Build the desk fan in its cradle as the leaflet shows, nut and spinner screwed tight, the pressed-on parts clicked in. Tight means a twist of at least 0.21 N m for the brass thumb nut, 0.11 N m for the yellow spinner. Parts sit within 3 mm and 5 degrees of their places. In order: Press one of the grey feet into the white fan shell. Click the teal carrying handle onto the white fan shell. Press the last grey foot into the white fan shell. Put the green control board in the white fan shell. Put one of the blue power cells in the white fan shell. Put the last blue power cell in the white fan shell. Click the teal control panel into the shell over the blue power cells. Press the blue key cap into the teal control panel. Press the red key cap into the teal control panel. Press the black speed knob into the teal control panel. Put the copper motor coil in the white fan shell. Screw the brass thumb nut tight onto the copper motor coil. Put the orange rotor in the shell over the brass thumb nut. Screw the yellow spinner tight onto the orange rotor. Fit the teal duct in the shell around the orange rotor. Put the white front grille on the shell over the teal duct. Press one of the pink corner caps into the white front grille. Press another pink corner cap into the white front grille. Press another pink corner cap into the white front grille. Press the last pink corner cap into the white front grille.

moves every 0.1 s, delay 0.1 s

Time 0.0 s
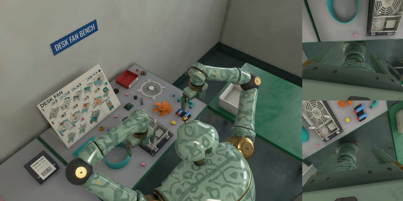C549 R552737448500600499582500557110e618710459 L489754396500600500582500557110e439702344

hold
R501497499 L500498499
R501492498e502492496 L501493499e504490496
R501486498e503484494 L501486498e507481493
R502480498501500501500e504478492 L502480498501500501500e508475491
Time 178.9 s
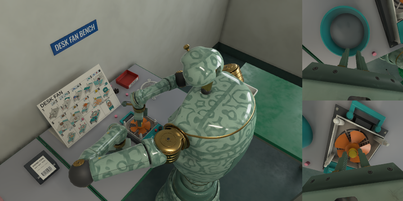C549 R484793460500600498486502599033e543746501 L463789405500600500600500509022e441704343

R501499500500441500500
R500499500500442500500e502505496
R500500500500441500500
R500500499500441501500
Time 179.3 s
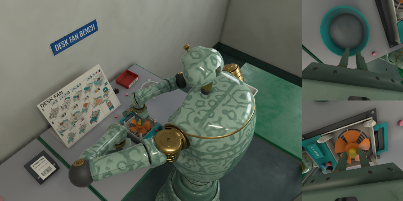C549 R484793460500600498422501562033e544748500 L463789405500600500600500509022e441704343

R500500500500441501500e502506496
R501500500501441500500
R501500500501441500500
R500499500500442500500e502505495
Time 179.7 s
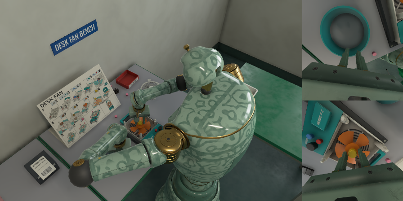C549 R484793460500600499405500468033e544750499 L463789405500600500600500509022e441704343

R500499500500442500500
R500500499500441500500
R501500499500441500500e502505496
R501499500500441500500
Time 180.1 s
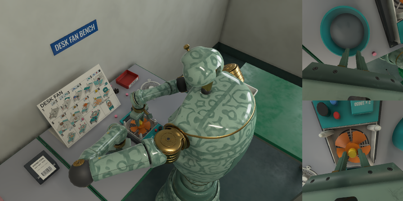C549 R484793460500600499453499412033e545751497 L463789405500600500600500509022e441704343

R500499500500442500500
R500500500500442500500e502505495
R500500500500441500500
R501500499500441500500
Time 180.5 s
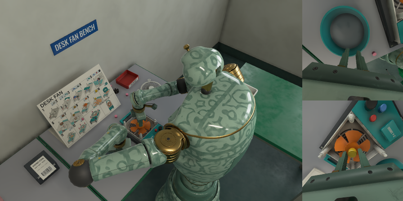C549 R484793460500600499538499408033e546753495 L463789405500600500600500509022e441704343

R500499499500445500482e501504496
R500499500500465500500
R500500500500488500500
hold
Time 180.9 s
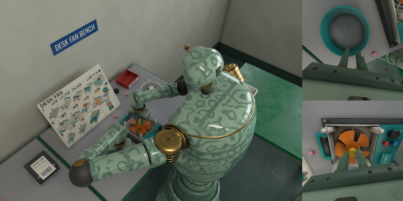C549 R484793459500600499590499457025e546755494 L463789405500600500600500509022e441704343

R500500500500504500500
R500500500500524500500
R500500500500547500500
R501500500500557500500e500498503
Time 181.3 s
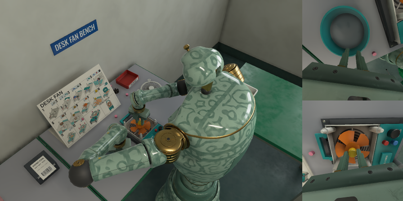C549 R484793459500600499584499446025e546754494 L463789405500600500600500509022e441704343

R501500500500559500500
R501500500500559500500
R501500500500559500500e500497503
R501500499500559500500
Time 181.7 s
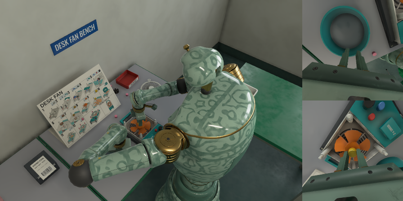C549 R484793460500600498502498400025e545752496 L463789405500600500600500509022e441704343

R501500499500559500500
R501500499500559500500e499497503
R501500499500559500500
R501500499500559500500
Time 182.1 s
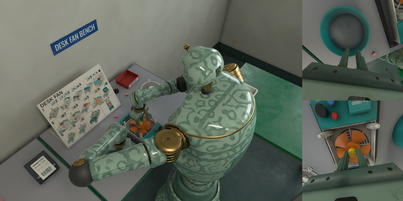C549 R484793460500600498432499427025e545751498 L463789405500600500600500509022e441704343

R501500499500558500500e499497503
R501500499500559500500
R501500499500559500500
R500500499500559500500e498496502
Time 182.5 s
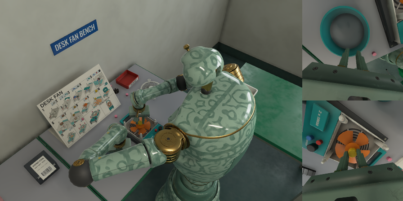C549 R484793460500600498400500505025e544749499 L463789405500600500600500509022e441704343

R500500499500558500500
R500500499500558500500
R500500499500559500500e499497503
R500500499500559500500
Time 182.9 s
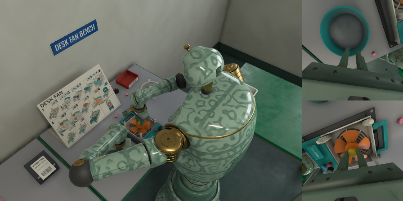C549 R484793460500600499440501580025e544747501 L463789405500600500600500509022e441704343

R499500500500559500500
R499501500500559500500e499496502
R499501500500559500500
R500501500500559500500
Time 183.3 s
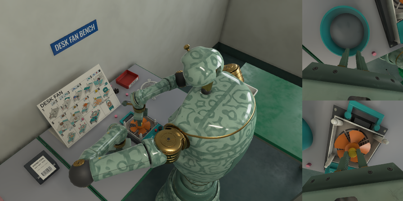C549 R484793459500600498523502597025e543745502 L463789405500600500600500509022e441704343

R500501501500559500500e499496503
R500501501500558500500
R500501501500554500500
R500501501500535500500
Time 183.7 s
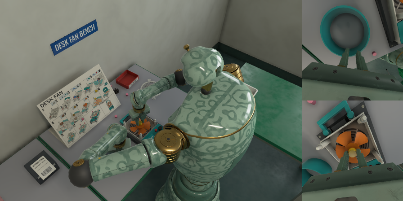C549 R484793459500600498594501535025e542742504 L463789405500600500600500509022e441704343

hold
R501501501501502500500
hold
hold
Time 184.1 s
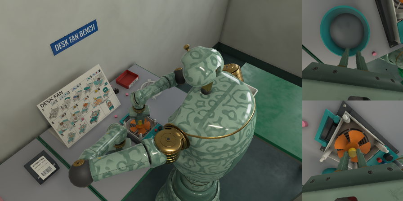C549 R484793459500600498599501515025e542742504 L463789405500600500600500509022e441704343

R501501501500499500510
R501501501500499500508
R500500501
hold
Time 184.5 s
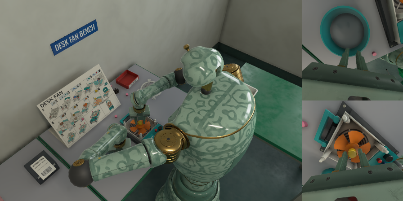C549 R484793459500600498599501515033e542742504 L463789405500600500600500509022e441704343

R500499500500496500500
R501500500500476500500e501505497
R501500500500454500500
R500499500500444500500
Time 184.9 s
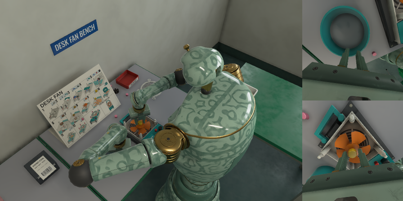C549 R484793460500600498592501539033e542743504 L463789405500600500600500509022e441704343

R500499500500442500500e501506496
R500500499500442500500
R500500499500441500500
R500499500500441500500e502505496
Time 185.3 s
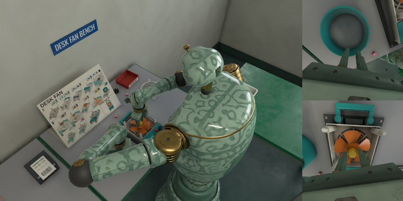C549 R484793459500600498531502595033e543745502 L463789405500600500600500509022e441704343

R501499500500442500500
R501500500500441500500
R500500500500441501500
R500500500500442501500e502506495
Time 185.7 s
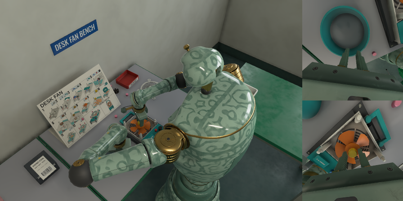C549 R484793460500600498447502585033e543747501 L463789405500600500600500509022e441704343

R500499500500442500500
R501500499501441500500
R500500500501441500500e501506496
R500500500500441500500
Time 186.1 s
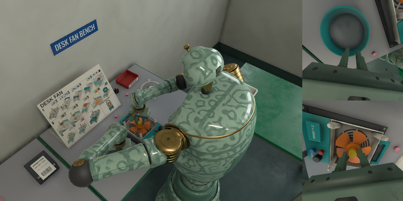C549 R484793459500600499401500514033e544748500 L463789405500600500600500509022e441704343

R500499500500442500500
R501499500500442500500e502504496
R501499499500442500500
R500500499500442500500
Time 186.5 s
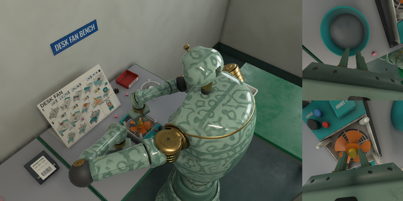C549 R484793460500600498426499433033e545751498 L463789405500600500600500509022e441704343

R500500500500442500500e502505495
R500500500500441500500
R500499500500445500482
R501500500500466500500
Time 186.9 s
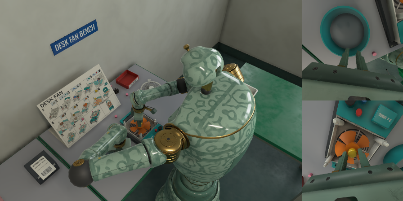C549 R484793459500600499503499400031e545752496 L463789405500600500600500509022e441704343

R501500500500488500500
hold
R501500500500504500500
R501500500500525500500e501501500
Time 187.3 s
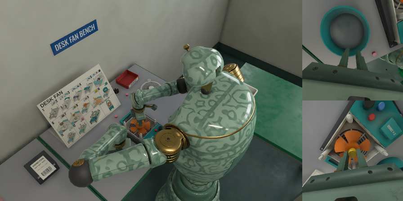C549 R484793460500600499522499403025e545752496 L463789405500600500600500509022e441704343

R501500500500546500500
R500500500500556500500
R500500500500558500500e499497503
R500500500500558500500
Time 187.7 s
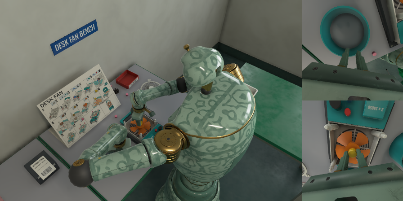C549 R484793460500600498457499410025e545752497 L463789405500600500600500509022e441704343

R501500500500558500500
R501500500500558500500e499497503
R500500500500558500500
R500500500500558500500
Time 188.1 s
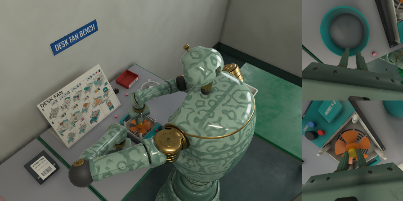C549 R484793460500600498403499474025e545750499 L463789405500600500600500509022e441704343

R500500500500559500500e499497502
R500500500501559500500
R500500500501559500500
R500500500500559500500
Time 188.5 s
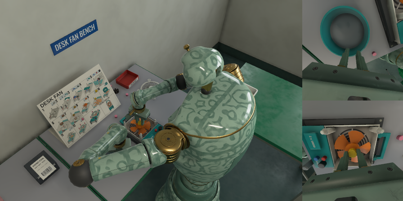C549 R484793460500600499418501557025e544748500 L463789405500600500600500509022e441704343

R500500500500558500500e500498502
R500500500500558500500
R500500500500558500500
R500500500500559500500
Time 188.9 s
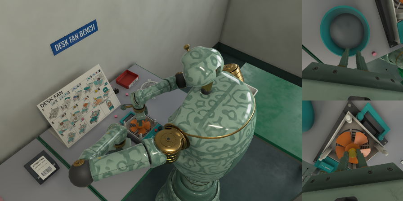C549 R484793459500600498490502599025e543747501 L463789405500600500600500509022e441704343

R501500500500559500500e499497503
R501500500500560500500
R501500500500555500500
R500500500500536500500
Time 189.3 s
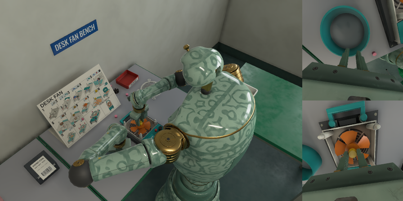C549 R484793459500600498575501566025e542744503 L463789405500600500600500509022e441704343

hold
R500500500500504500500
hold
hold
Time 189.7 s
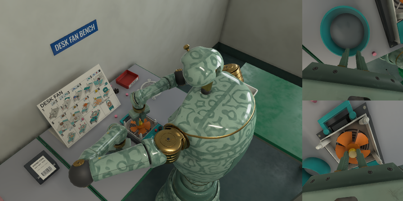C549 R484793459500600498582501557024e542743503 L463789405500600500600500509022e441704343

R500500500500512500500
R500500500500522500500e501501499
R501500500500517500500
hold
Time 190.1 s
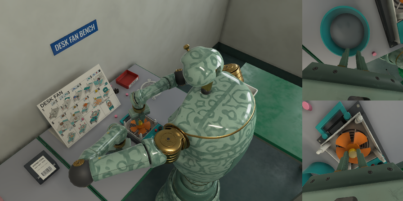C549 R484793460500600498591501541025e542743503 L463789405500600500600500509022e441704343

hold
R500500500500501500510
R500500500500501500508
hold
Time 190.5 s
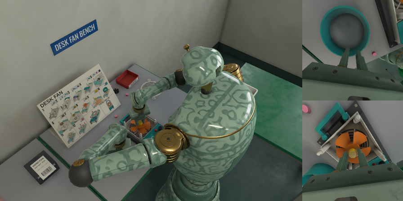C549 R484793460500600498592501540035e542743503 L463789405500600500600500509022e441704343

R501499499
R501499499500496500500
R500499500501476500500
R500500500500455500500
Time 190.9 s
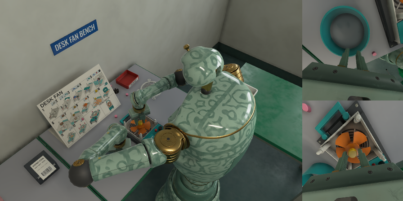C549 R484793459500600498589501545032e542743503 L463789405500600500600500509022e441704343

R500500500500444500500e503506497
R501500500500442500500
R501499499500441500500
R500499500500441500500e502506497
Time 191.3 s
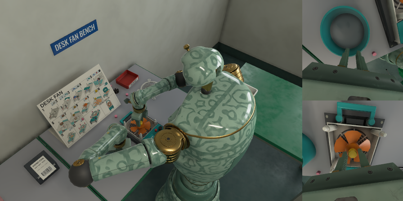C549 R484793459500600499517501599032e543745502 L463789405500600500600500509022e441704343

R500500500500442500500
R500500500500442500500
R500499500500442500500e502505496
R500499500500445500482
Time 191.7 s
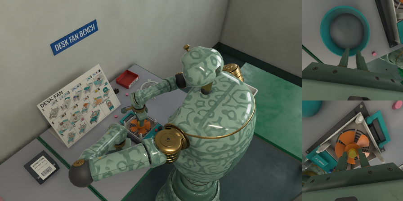C549 R484793460500600498444501583032e543747501 L463789405500600500600500509022e441704343

R501500500500465500500
hold
R501500500500498500500
R501500500500503500500
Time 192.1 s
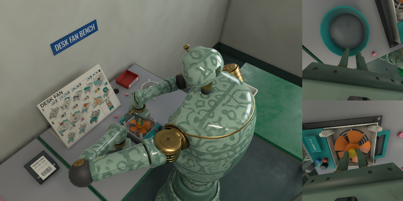C549 R484793460500600498415501553025e544748500 L463789405500600500600500509022e441704343

R501500500500522500500
R501500500500542500500
R500500500500552500500e499498502
R500500500500555500500
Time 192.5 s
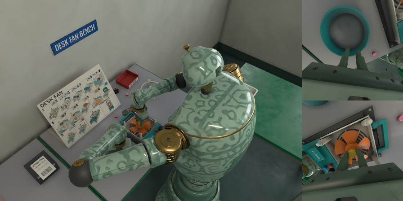C549 R484793460500600498451501587025e544747501 L463789405500600500600500509022e441704343

R500500500500556500500
R500500500500555500500e499496502
R501500500500555500500
R501500500500555500500
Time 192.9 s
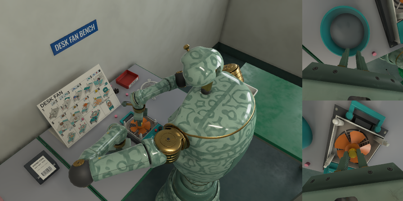C549 R484793460500600498519501598025e543746502 L463789405500600500600500509022e441704343

R500500500500556500500e499496503
R500500500500552500500
R500499500500533500500
hold
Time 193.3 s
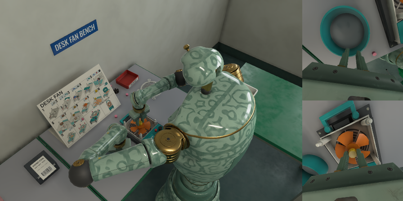C549 R484793459500600498580501559025e542744503 L463789405500600500600500509022e441704343

hold
hold
R500499500500513500500
R500499500501522500500
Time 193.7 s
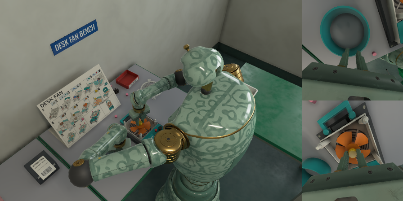C549 R484793459500600498584501555025e542744503 L463789405500600500600500509022e441704343

R501499500501517500500
R501499500500507500500
hold
hold
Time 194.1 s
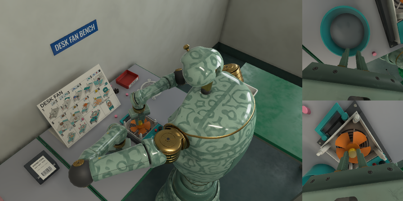C549 R484793459500600499592500538025e542743504 L462789405500600500600500509022e441704343

R500499500500501500510
R500499500500501500508
hold
hold
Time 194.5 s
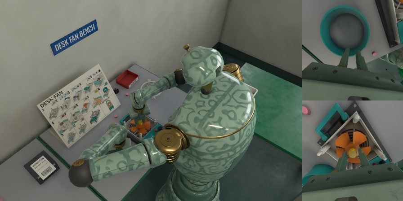C549 R484793460500600498593500538032e542742504 L463789405500600500600500509022e441704343

R501500500500487501500
R501500500500464501500e503507497
R501500499500447500500
R500500499500442499500
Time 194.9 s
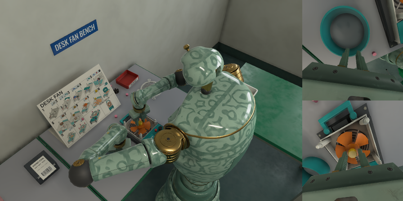C549 R484793460499600498567502575032e543744503 L463789405500600500600500509022e441704343

R500500500500441500500e501505496
R500499500500441500500
R501499500500441500500e502506496
R500500499500441500500
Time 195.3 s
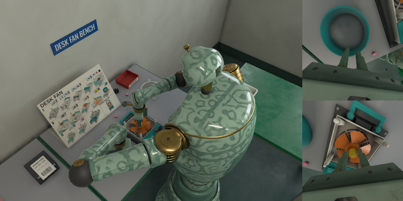C549 R484793460500600498496502600032e543746502 L463789405500600500600500509022e441704343

R500500499500440500500
R500499500500441500500e502505496
R501500500500455500482
R501500500501477501500
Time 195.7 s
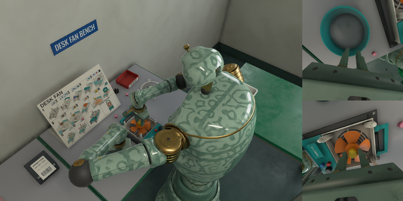C549 R484793459500600498422502562032e544748500 L463789405500600500600500509022e441704343

hold
hold
R501499500500512500500
R501499500500533500500
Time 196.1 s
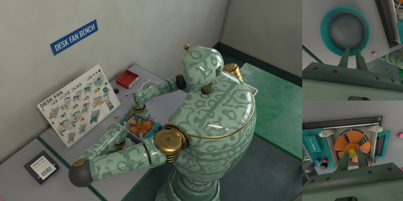C549 R484793459500600498416501554025e544749500 L463789405500600500600500509022e441704343

R500499500500548500500
R500499500500554500500e499497502
R501499500500556500500
R501500500500556500500
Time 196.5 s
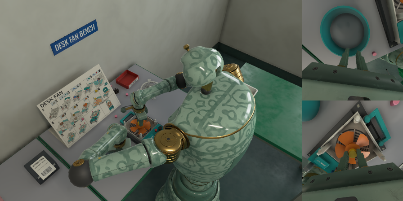C549 R484793460500600499469501595026e543747501 L463789405500600500600500509022e441704343

R501500500500555500500
R501500500500555500500e499497502
R500500500500555500500
R500500500500554500500
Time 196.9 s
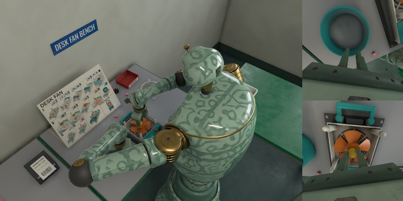C549 R484793459500600498556501583026e543745502 L463789405500600500600500509022e441704343

R500499500500543500500
R500499500500522500500
hold
hold
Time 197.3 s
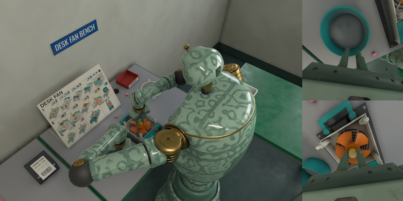C549 R484793460500600498583501556024e542743503 L463789405500600500600500509022e441704343

R501499500500513500500e501502499
R501499500500522500500
R500499500501517501500
hold
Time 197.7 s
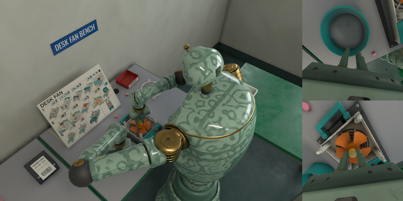C549 R484793460500600499592501539025e542743503 L463789405500600500600500509022e441704343

R501499500500502500500
hold
R501499500500501500510
R500499500500501500508
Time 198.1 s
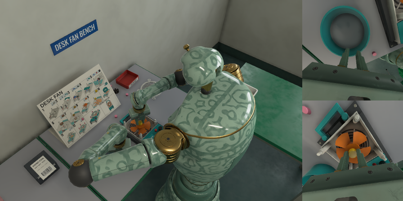C549 R484793460499600499592501538035e542743503 L463789405500600500600500509022e441704343

hold
hold
R501500499500496500500
R501500499500476500500
